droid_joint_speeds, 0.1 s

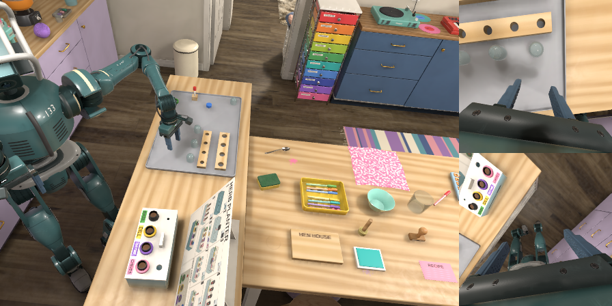R joints 141 39 -109 102 -50 97 -121, 383 -164 378, 0 0 -100, 0 -100 0, 110. L joints 88 109 -99 131 -100 77 41, 270 437 95, 9 2 -100, 30 -95 1, 57. Torso joints 413. Base. Camera 1055 -180 1084, -42 55 -72, 74 66 7

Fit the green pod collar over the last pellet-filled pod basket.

[0.00, 0.01, 0.00, 0.02, 0.00, -0.01, 0.01, 0.00, 0.02, 0.67, -0.13, -0.22, 0.03, -0.13, -0.54, 0.48, 0.003, 0.000, 0.000, 0.00]
